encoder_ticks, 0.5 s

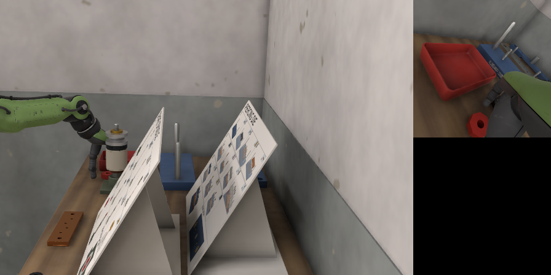R joints 7 14 80 -53 24, 526 -295 20, 0 0 -100, 93 -36 0, 48, tips 15 4 124, 14 89 125, 7 44 74, -10 40 66. Torso joints 886. Base. Camera -557 -1371 518, 80 55 -25, 57 -82 3
2132,2208,2957,1448,2316,48,15,4,124,14,89,125,7,44,74,-10,40,66,886,0,0,2048

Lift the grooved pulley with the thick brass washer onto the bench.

2130,2248,3166,1223,2403,48,15,4,124,14,89,125,7,44,73,-10,40,66,886,0,0,2048
